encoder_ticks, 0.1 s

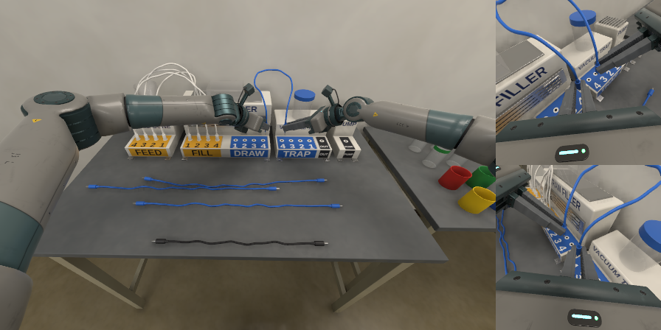R joints 88 44 -96 86 -72 28 -23, 807 -141 145, 50 66 -56, 79 -61 0, 12. L joints 92 23 -100 90 -127 37 50, 805 -51 149, 62 -51 -59, -63 -78 1, 12. Torso joints 699. Base. Camera 141 0 569, 73 1 -69, 2 -100 0
3046,2544,956,3023,1226,2363,1791,12,3091,2305,908,3070,601,2464,2621,12,699,0,0,2048

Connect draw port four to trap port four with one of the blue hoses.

2950,2512,1027,2937,1282,2339,1656,0,3022,2293,927,3001,516,2406,2625,0,700,0,0,2048
